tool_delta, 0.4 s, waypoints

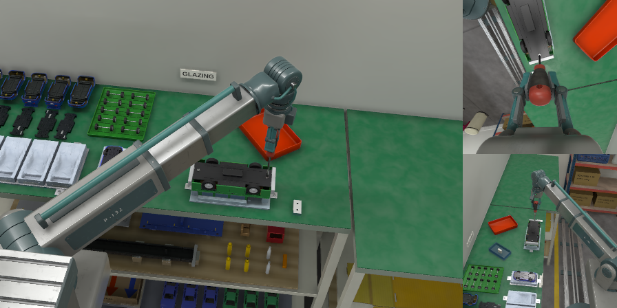R 168 1108 1046, 0 100 0, 34 0 94, 28. Base. Camera 1337, 4 74 67, 100 -5 0

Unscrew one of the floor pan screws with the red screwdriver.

R500498502501500377495
